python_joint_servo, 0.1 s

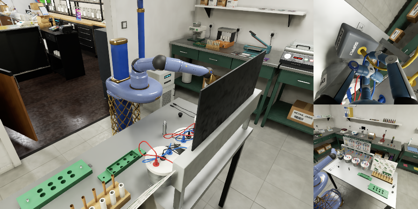R joints -155 -67 -109 88 -97 57 68, 700 143 109, 54 2 -84, 84 1 54, 26, tips 0 29 102, 15 9 147, -15 9 147. Torso joints 579. Base. Camera 1104 -984 794, -56 65 -51, 75 66 2
arm.servo_j([-2.706, -1.172, -1.904, 1.538, -1.688, 0.989, 1.195])
arm.gripper.move(0.026)
arm.move_thumb(0.000, 0.029, 0.102)
arm.move_index(0.015, 0.009, 0.147)
arm.move_middle(-0.015, 0.009, 0.147)
torso.move(0.579)
base.move(0.000, 0.000, 0.000)

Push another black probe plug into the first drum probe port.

arm.servo_j([-2.686, -1.135, -1.876, 1.562, -1.656, 1.010, 1.188])
arm.move_index(0.015, 0.009, 0.146)
